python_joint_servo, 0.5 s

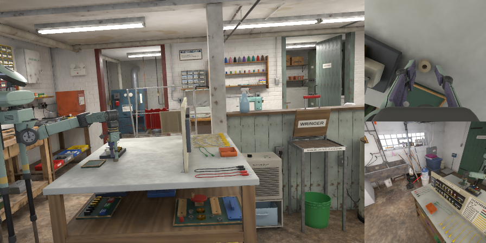R joints -25 101 87 77 80 95 104, 802 -151 900, 0 0 -100, 39 -92 0, 45. Torso joints 616. Base. Camera 1144 -1887 1316, 5 99 -13, 100 -6 -6
arm.servo_j([-0.433, 1.767, 1.519, 1.352, 1.388, 1.664, 1.808])
arm.gripper.move(0.045)
torso.move(0.616)
base.move(0.000, 0.000, 0.000)

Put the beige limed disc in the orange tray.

arm.servo_j([-0.439, 1.747, 1.534, 1.366, 1.403, 1.643, 1.805])
